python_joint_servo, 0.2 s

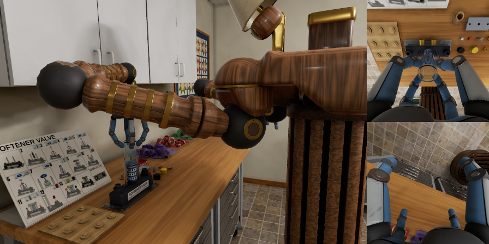R joints 15 101 82 117 76 92 -29, 248 -723 1133, 0 0 -100, 25 97 0, 195, tips 0 -110 179, 109 0 179, 0 109 179, -109 0 179. L joints 47 104 -77 116 -72 94 33, 574 146 1178, 0 0 -100, 77 -63 0, 44, tips 0 31 178, 32 0 177, 0 -32 178, -32 0 178. Torso joints 319. Base. Camera -104 876 1411, 50 -85 -15, -87 -50 -3
right.servo_j([0.258, 1.770, 1.424, 2.039, 1.328, 1.612, -0.498])
right.gripper.move(0.195)
right.move_thumb(0.000, -0.110, 0.179)
right.move_index(0.109, 0.000, 0.179)
right.move_middle(0.000, 0.109, 0.179)
right.move_ring(-0.109, 0.000, 0.179)
left.servo_j([0.812, 1.823, -1.350, 2.031, -1.250, 1.649, 0.573])
left.gripper.move(0.044)
left.move_thumb(0.000, 0.031, 0.178)
left.move_index(0.032, 0.000, 0.177)
left.move_middle(0.000, -0.032, 0.178)
left.move_ring(-0.032, 0.000, 0.178)
torso.move(0.319)
base.move(0.000, 0.000, 0.000)

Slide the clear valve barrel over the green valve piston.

left.servo_j([0.812, 1.806, -1.375, 2.046, -1.275, 1.630, 0.579])
left.gripper.move(0.029)
left.move_thumb(0.000, 0.010, 0.167)
left.move_index(0.003, 0.000, 0.162)
left.move_middle(-0.001, -0.001, 0.160)
left.move_ring(-0.002, -0.001, 0.162)
